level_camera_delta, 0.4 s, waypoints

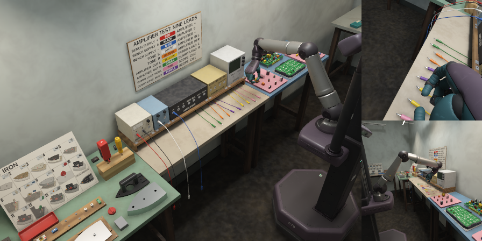R 399 1172 1693, 22 96 -20, -74 4 -67, 9, tips 17 30 106, 18 64 108, 6 43 74, -10 40 66, -22 39 60. Base. Camera 2113, -4 65 76, 100 6 0

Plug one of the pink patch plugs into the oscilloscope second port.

R482613518499501499501t500500500i500500500m500500500r500500500l500500500 B500500500
